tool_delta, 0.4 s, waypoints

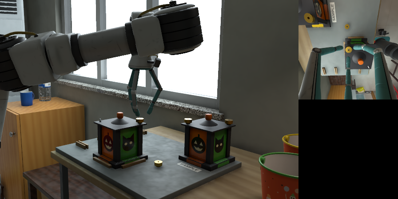R -26 232 1045, 0 100 0, -98 0 -18, 42, tips 0 -27 200, 24 13 199, -23 14 200. Base. Camera 1224, 0 18 98, 100 -1 0

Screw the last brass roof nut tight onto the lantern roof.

R524483504500500392499t500500500i500500500m501500500 B500501500
